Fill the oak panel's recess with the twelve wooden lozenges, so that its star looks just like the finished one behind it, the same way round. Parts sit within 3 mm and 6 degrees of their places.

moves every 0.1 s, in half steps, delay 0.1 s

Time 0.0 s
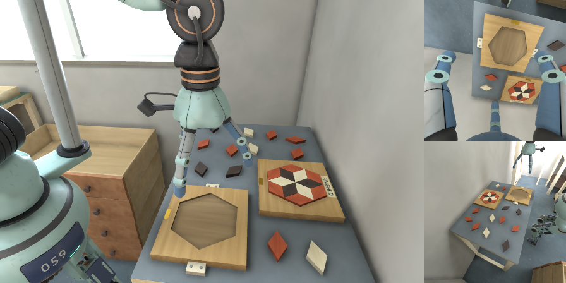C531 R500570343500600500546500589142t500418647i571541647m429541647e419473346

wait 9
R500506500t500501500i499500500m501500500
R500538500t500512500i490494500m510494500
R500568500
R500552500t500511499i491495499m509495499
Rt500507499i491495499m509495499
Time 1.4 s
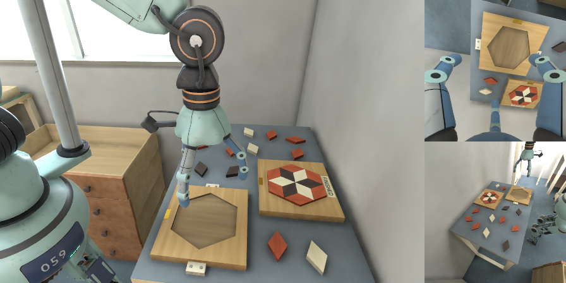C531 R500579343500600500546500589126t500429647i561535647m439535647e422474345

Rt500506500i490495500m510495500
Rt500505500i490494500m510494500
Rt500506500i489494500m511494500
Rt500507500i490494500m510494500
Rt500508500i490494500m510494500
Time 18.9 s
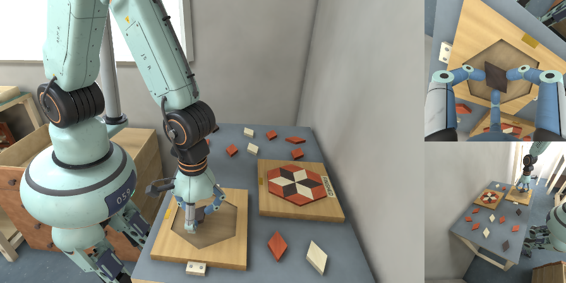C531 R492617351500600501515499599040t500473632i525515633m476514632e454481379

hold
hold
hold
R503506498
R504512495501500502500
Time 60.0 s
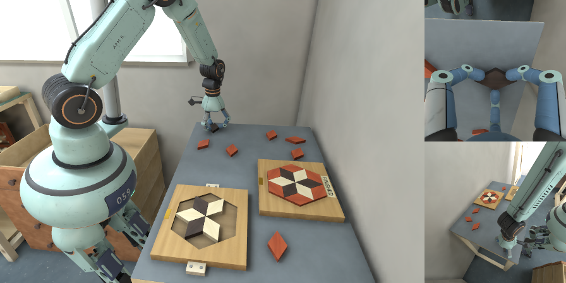C531 R503627482500600500559500580041t500472633i525514633m476514633e467496441

hold
Rm504498498
Ri496499499m504498499
Ri496500499
hold
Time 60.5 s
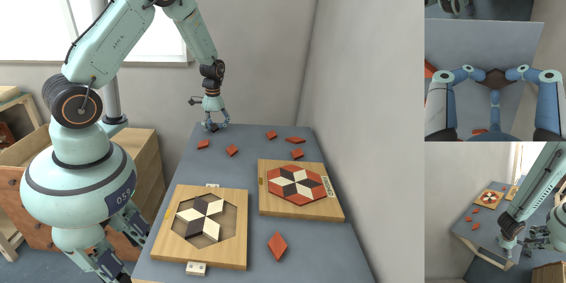C531 R503627482500600500560500580040t500473633i525513632m475514633e467496441

R500500500
R500490500
R499478498500502500500
R501468490500514500500
R500462478500526500500
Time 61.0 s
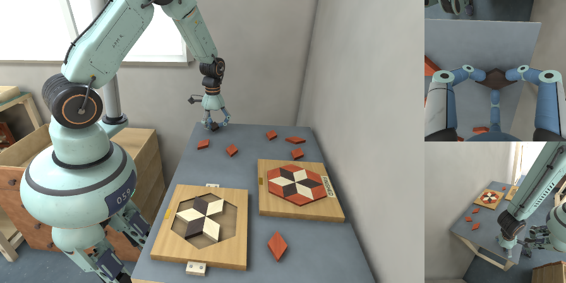C531 R503624482500600500560500580040t500473632i524514632m475514633e466495440

R502462460500532500500
R503470440500534500500
R505482417500534500500
R505494403500532500500
R505500396500532500500
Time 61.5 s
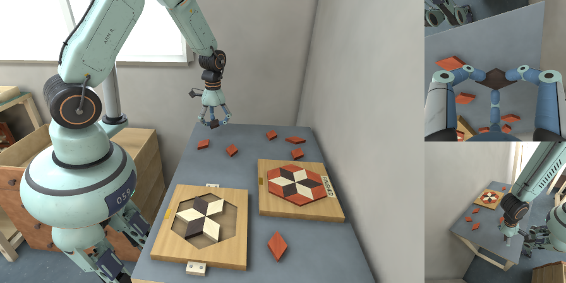C531 R504616468501600500580499559040t500473632i524514632m475514633e462487429

R504500394498532501500
R503500397498532501500
R504500398498534501500
R505500396498534501500
R507500395499532498500
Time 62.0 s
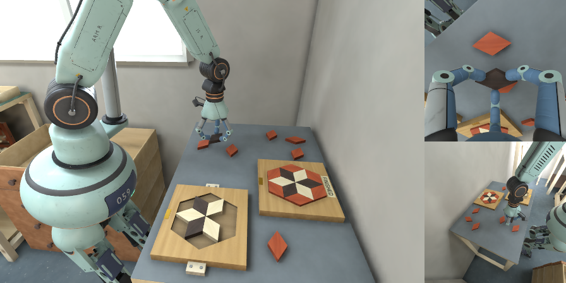C531 R505616440500600501595500532040t500473632i524514632m475514633e460483415

R505500396499532498500
R503500397498532501500
R506500397498532501500
R507500395497534499500
R505500396497534499500
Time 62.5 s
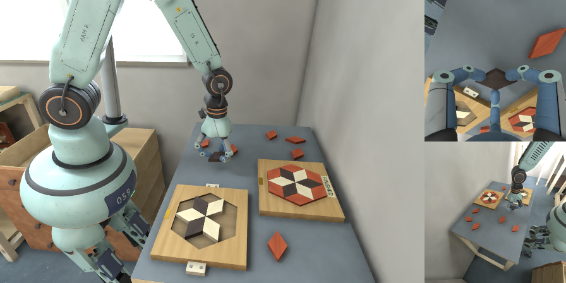C531 R507616411500600501600500501040t500473632i524514632m475514633e459481402

R505500396498532501500
R507500395498532501500
R507500395497534499500
R505500396497532499500
R504500398500532500500
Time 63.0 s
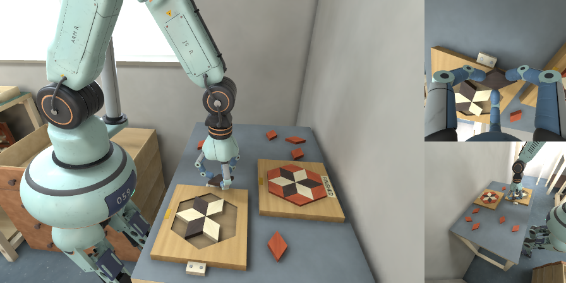C531 R508616382500600500595500469040t500473632i524514632m475514633e459482391

R504502408500532500500
R504504420497532499500t500501500m505499498
R506506441497530499500
R504508459498524501500
R501504480
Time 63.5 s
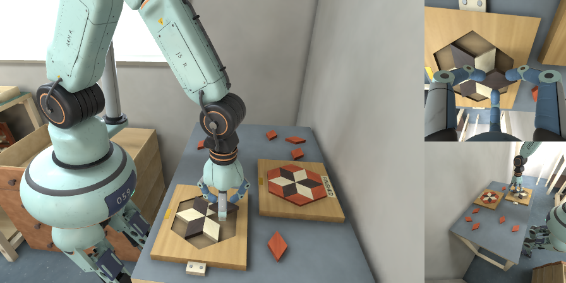C531 R509617358500600500582500442040t500473633i524514632m475514633e461485381

hold
R500500500499500498500
hold
hold
R497506502496502501500
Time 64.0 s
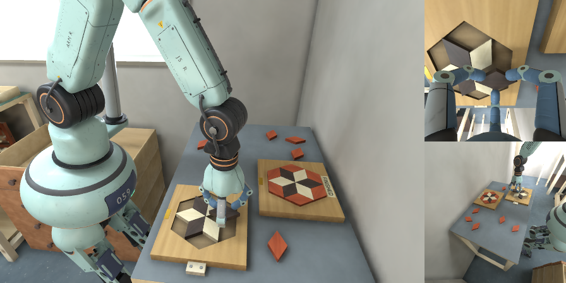C531 R509617355500600500579500438040t500473633i525514633m475514633e461486380

R495512503491502501500
R495516503492500503500
R497514502496500501500
R497510502
R492506503
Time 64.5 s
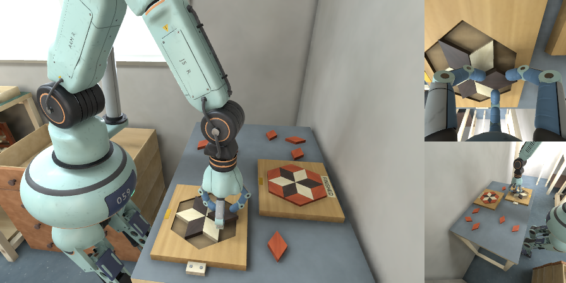C531 R508620356500600495578497437040t500473633i525514633m475514633e463486380

R493502500
R494500499
R498504501
R500508500i497500499m504499498
R500508500i499500500m501500500
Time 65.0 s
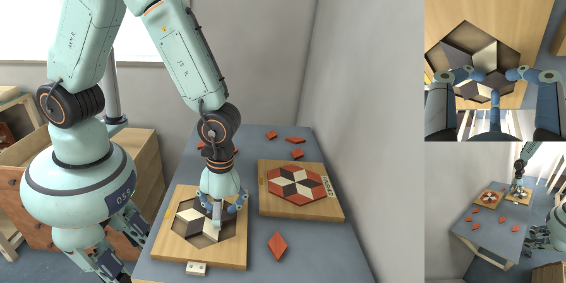C531 R507621356500600495578497437040t500473633i525514633m475514633e463486380

Rt500499500i501501500m499501500
Rt500497500i502501500m498501500
R500500500
hold
hold
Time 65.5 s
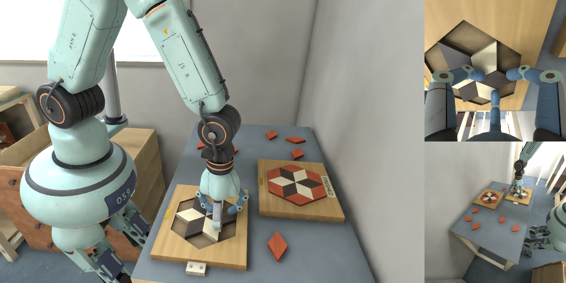C531 R507622356500600495578497437044t500471632i526515633m474515633e464487380

hold
R502490499t500497500i501501500m498501500
R505480497500496500500
R516476492501488502500
R532478483503478501500m500500499
R552488473503474501500
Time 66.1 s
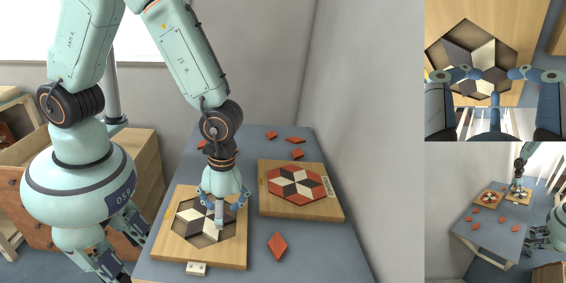C531 R508619355500600495581497441048t500468632i527516633m472516633e462486380

R566496466503474501500
R578500458503476501500
R583500454503476501500
R578502458503474501500
R569502463502474499500
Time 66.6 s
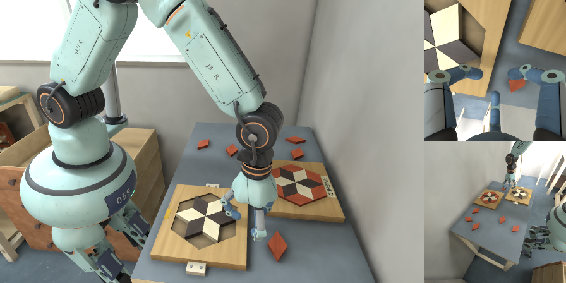C531 R527617345499600498592500462048t500468632i527516633m472516632e471494375

R552504473502478499500
R534504482502484499500
R518502491501490497500
hold
R500500500
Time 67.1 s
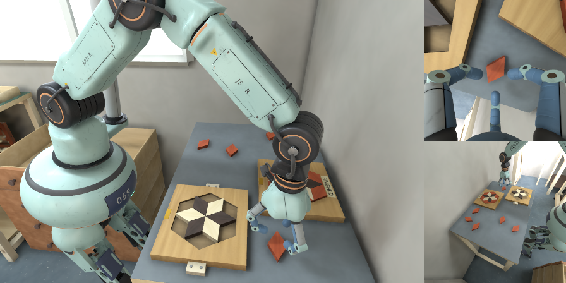C531 R539618339500600500598500479048t500468632i527516633m472516632e477503371

R500500500500500500500
hold
hold
R500514500
R502530499
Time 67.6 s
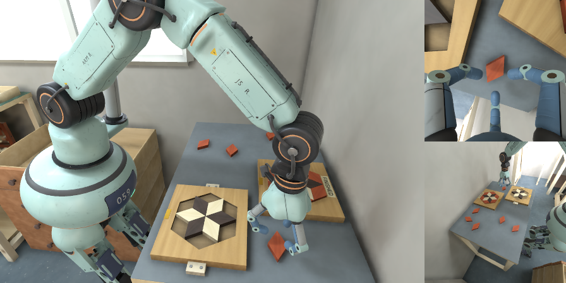C531 R539618339500600500598500480048t500468632i527516633m472516632e477503371

R502536499
R502532499
R500524500
R498516501
hold
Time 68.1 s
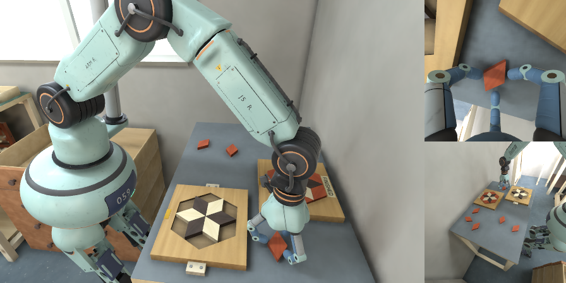C531 R540626339500600500598500480048t500468632i527516633m472516632e480507369

R500502500
Rt500504500i495497500m504497500
hold
hold
Rt500505500i495497500m504498500
